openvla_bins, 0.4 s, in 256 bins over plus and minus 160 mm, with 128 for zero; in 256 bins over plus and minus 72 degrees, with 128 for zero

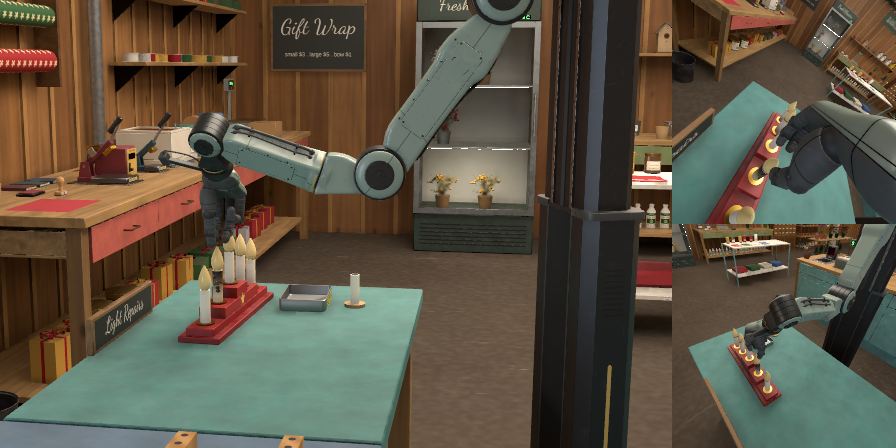R -257 27 2004, -7 98 19, 22 -17 96, 37, tips 20 28 148, 31 84 150, 8 84 150, -14 48 80. Camera 567, 0 -99 -17

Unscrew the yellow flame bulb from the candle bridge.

128 155 132 125 149 126 83 128 128 128 128 128 128 128 128 128 128 128 128
